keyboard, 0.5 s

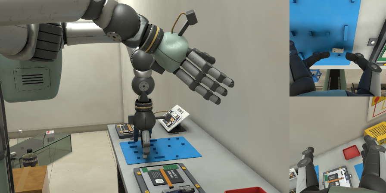R 149 110 766, 85 50 15, -2 33 -95, 126, tips 0 -75 145, 23 74 147, 0 74 147, -23 74 147. L -15 424 1140, -1 100 0, 10 0 -99, 36, tips 0 28 129, 23 -103 129, 0 -26 130, -23 -103 129. Base. Camera 1298, -1 20 98, 100 4 0

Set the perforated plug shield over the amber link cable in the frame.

L> f12 s1
